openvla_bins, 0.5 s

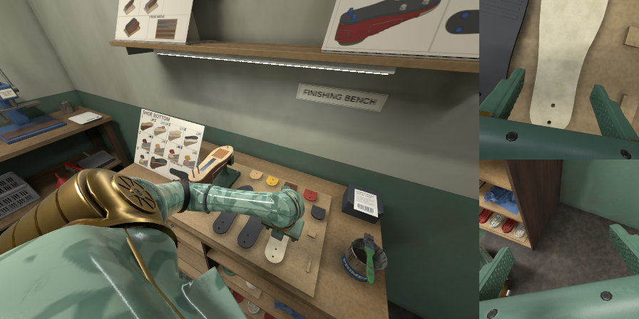R 463 595 126, 14 1 99, 97 -20 -14, 110. L 136 238 577, 15 60 79, 87 29 -39, 76. Base. Head 52 37. Camera 615, 0 -79 -61

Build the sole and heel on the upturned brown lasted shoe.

128 128 128 128 128 128 255 128 149 143 128 128 128 175 128 128 128 128 128
